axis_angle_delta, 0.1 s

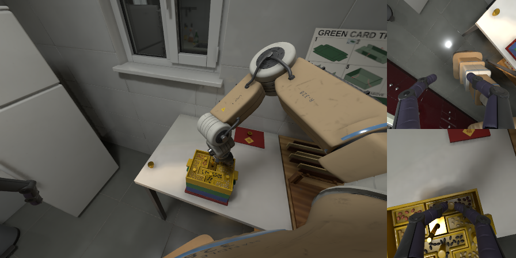R 357 -312 946, 22 -34 -91, -85 -53 0, 10, tips 0 -14 146, 0 12 146. L 341 265 1165, 0 0 -100, 0 -100 0, 59, tips 0 38 146, 0 -38 146. Base. Head -26 43. Camera 92 -35 1481, 66 -32 -68, -44 -90 0

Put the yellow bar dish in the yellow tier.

right position: 0.0 0.0 0.0; gripper: 0.0; thumb: 0.0 0.4 -0.2; index: 0.0 -0.6 -0.2
left position: 0.0 0.0 0.0; gripper: 6.0; thumb: 0.0 0.0 0.0; index: 0.0 0.0 0.0
base: 0.0 0.0 0.0
